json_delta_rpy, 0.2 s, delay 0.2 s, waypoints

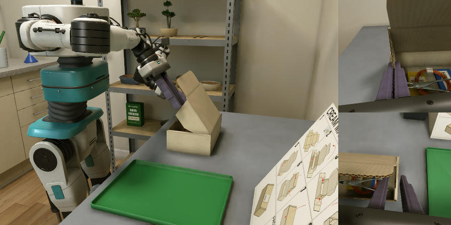R 472 -121 175, 58 -6 -81, -18 -98 -5, 25. L 507 89 114, 90 -6 -43, -4 -100 7, 2. Base. Camera 626 -1027 454, -19 93 -32, 98 20 -1

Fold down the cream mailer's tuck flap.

{"right": {"position": {"x": -3.8, "y": -31.4, "z": 20.0}, "rotation": {"roll": -5.5, "pitch": 4.0, "yaw": 13.7}, "grip": 0.39}, "left": {"position": {"x": 0.2, "y": -0.1, "z": -1.7}, "rotation": {"roll": -0.2, "pitch": 0.4, "yaw": 0.0}, "grip": 0.00}}
